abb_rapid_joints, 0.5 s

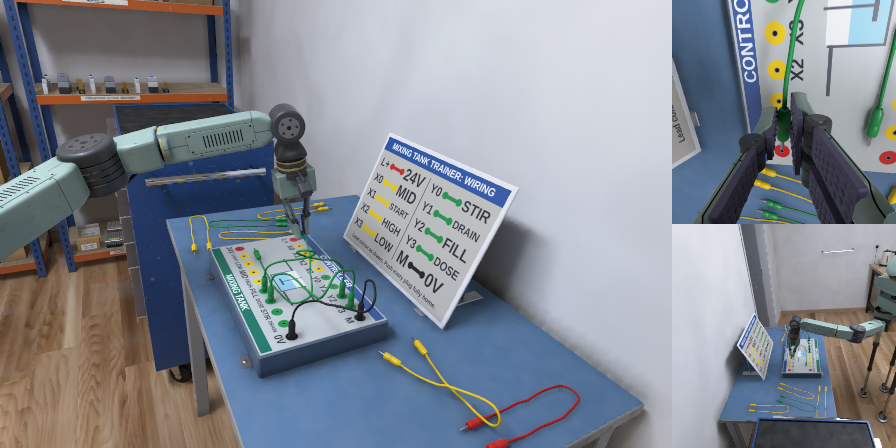R joints -31 102 85 61 84 92 81, 901 -12 126, 15 -5 -99, -91 37 -16, 11. Torso joints 581. Base. Camera 302 -663 560, 67 61 -43, 69 -72 6
MoveAbsJ [-31.4,102.2,84.7,61.3,83.8,91.6,81.2], vmax, fine, tool0;
g_MoveTo 10.7;
Set_torso [581.3];
Set_base [0.0,0.0,0.0];

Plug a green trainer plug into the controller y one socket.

MoveAbsJ [-46.6,89.3,72.7,79.4,74.6,73.5,59.9], vmax, fine, tool0;
g_MoveTo 0.2;
